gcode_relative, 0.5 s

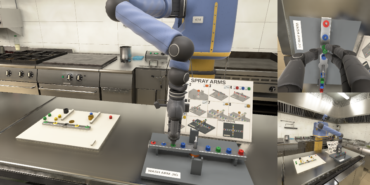R 860 -174 104, -1 0 -100, -100 3 1, 7, tips 0 -15 177, 15 13 178, -15 15 178. Base. Camera 1563 -193 565, -92 -17 -36, -18 98 0

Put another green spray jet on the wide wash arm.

G91 G1 X0.6 Y0.0 Z-15.7 A0.0 B0.0 C0.0 S0.0
